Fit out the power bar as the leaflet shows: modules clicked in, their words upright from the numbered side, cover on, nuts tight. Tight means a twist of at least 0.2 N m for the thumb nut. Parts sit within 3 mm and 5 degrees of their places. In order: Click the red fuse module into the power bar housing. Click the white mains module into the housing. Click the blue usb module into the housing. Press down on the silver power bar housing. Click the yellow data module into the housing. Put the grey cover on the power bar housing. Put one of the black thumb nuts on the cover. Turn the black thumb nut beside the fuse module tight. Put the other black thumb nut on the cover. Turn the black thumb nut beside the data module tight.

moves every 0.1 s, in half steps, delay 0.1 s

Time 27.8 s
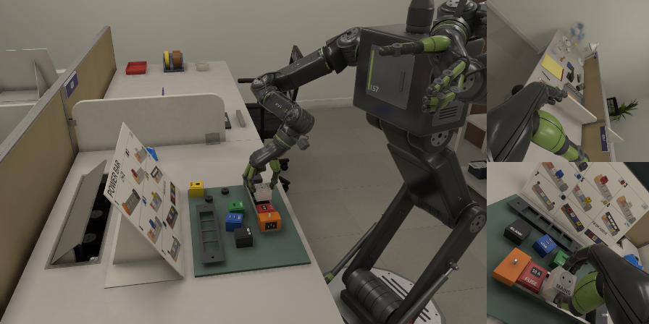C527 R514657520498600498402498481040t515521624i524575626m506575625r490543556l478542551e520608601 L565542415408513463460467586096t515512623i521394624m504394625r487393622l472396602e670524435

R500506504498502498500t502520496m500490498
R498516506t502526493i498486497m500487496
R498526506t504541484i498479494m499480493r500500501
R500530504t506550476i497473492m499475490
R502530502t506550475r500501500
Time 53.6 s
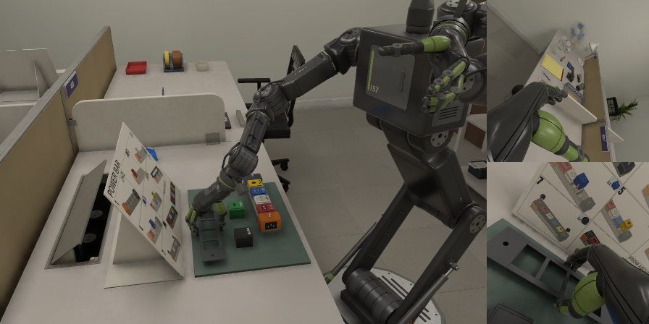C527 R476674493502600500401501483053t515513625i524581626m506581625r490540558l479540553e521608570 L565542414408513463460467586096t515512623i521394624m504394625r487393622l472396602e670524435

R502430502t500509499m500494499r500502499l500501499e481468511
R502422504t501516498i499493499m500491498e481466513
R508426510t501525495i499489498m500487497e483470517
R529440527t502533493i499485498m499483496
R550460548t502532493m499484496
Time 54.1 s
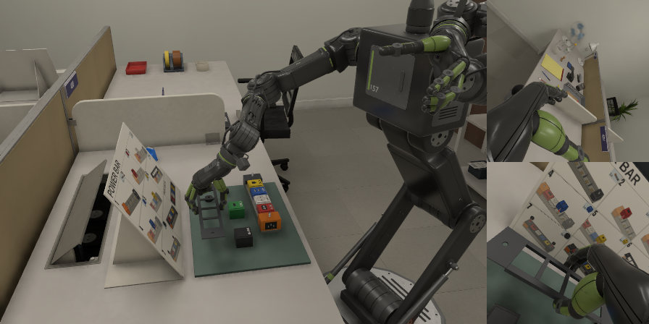C527 R477655494501600499401501483052t515513624i523581625m507581625r490542557l478541552e517600574 L565542414408513463460467586096t515512623i521394624m504394625r487393622l472396602e670524435

R567482563500498500500t502529494i499487499r499501499
R573494569t502526495i499488499m500487497l500500499e500508572
R576498570500498498500t501522496i499490499m500489498e501506570
R578500570500498498500t501519497i500492499m500490498e505506566
R580502572t501516498i500493499m500491498e509508564
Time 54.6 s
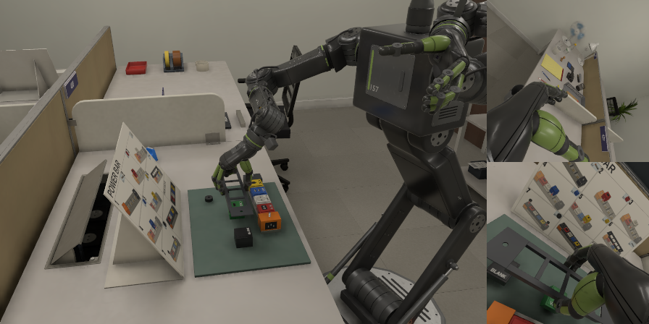C527 R496652511501600499402501482052t514513624i523581625m507581625r489543556l478541551e515601592 L565542415408513463461467586096t515512623i521394624m504394625r487393622l472396602e670524435

R576502570500498498500t501515498i500494499m500492498e513508557
R563516559t501514499e514512547
R550528546502498498500t501516498m499491498e514514535
R529530525t501520497i499491499m499489498
R510528510t502524496i499490499m499488498
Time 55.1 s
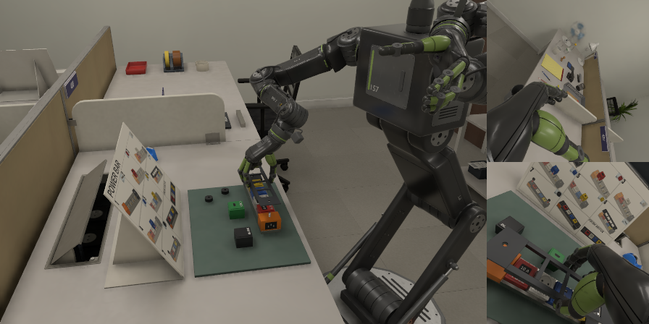C527 R513656526501600499402501480053t515513624i524581625m507581625r489543556l478541551e519603607 L565542415408513463460467586096t515512623i521394624m504394625r487393622l472396602e670524435

R502516502t502525495i499489499m499487497
hold
Rt502524496
R500498502t501522496i499490499
R500500502t501520497m500489498
R500506502502500502500t501519497i499491499
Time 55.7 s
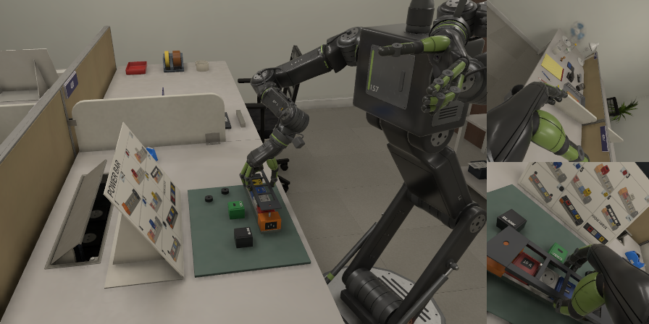C527 R513659526502600499402502480052t515513624i524581625m506581625r489543556l478541551e520605607 L565542415408513463460467586096t515512623i521394624m504394625r487393622l472396602e670524435

R500516502504500502500m500490498
R500520502t501518497i500492499
R500520502i500492500
R500518502
R500518502t501520497i499491500m500489498
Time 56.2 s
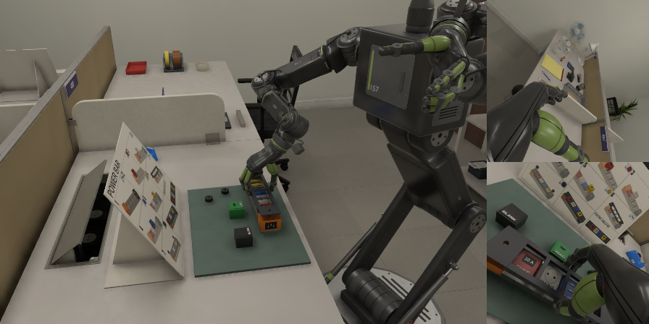C527 R513663526501600501402501480053t515513624i524581625m506581625r489543556l478541551e521607606 L565542415408513463460467586096t515512623i521394624m504394625r487393622l472396602e670524435

R500516502t501522497i499490499m500488498
R502514502t501523496
R502508502
Rt501522496
hold
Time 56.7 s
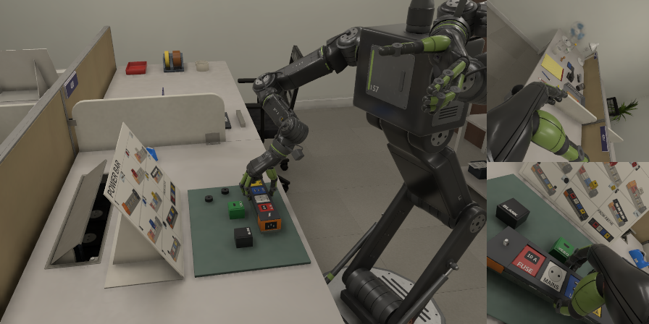C527 R513667526501600501402501481052t515513624i523581625m507581625r489543556l478541551e522609606 L565542415408513463460467586096t515512623i521394624m504394625r487393622l472396602e670524435

Rt501521497
Rt501515498i500493499m500491498
Rt500505500i500498500m500497500 L500498502
Rt500499500i500501500m500501500
Rt500497500i500503500m500503500
Rt500495500i500505500m500505500
Rt500493500i500507500m500507500r500498503l501499504
Rt500495500i500504500m500504500r500499503l500499503
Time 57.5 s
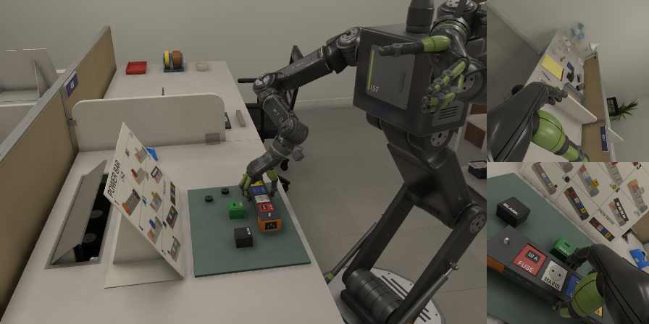C527 R513668526501600501402501481061t514509624i524585625m507585625r489543556l478541551e522609606 L565542414408513463460467586096t515512623i521394624m504394625r487393622l472396602e670524435

Rt501498500i500501500r500498506l501498506
R500496502r500499503l500500503
R500484502r500500502l501500503
R500468502t500502500m500499500r500499505l501500503
R494452502500498500500t500501500r500500502l500500502e486474503
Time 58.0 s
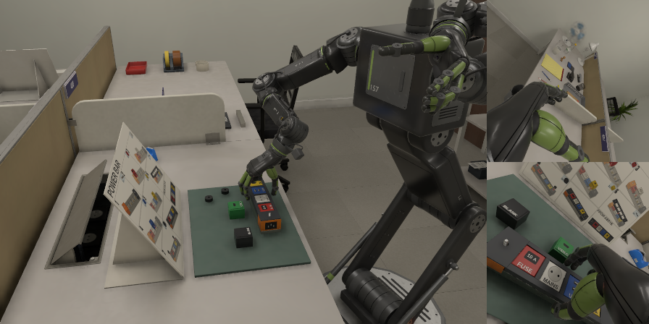C527 R513666527501600501402501481067t515506624i523588625m507588625r490541562l478540557e521609607 L565542415408513463460467586096t515512623i521394624m504394625r487393622l472396602e670524435

R482444507500496500500t500504500i500496500m500496500r500499504l500499502e484464509
R453458514500492500500t500513500i500494500m500494499r501500500
R425482520498488500500t500505500i500496500m500496500r500500501
R409494524498486500500t500503500l501500500
R405498527498484500500t501514498i500491499m499491499r500500499l501501498
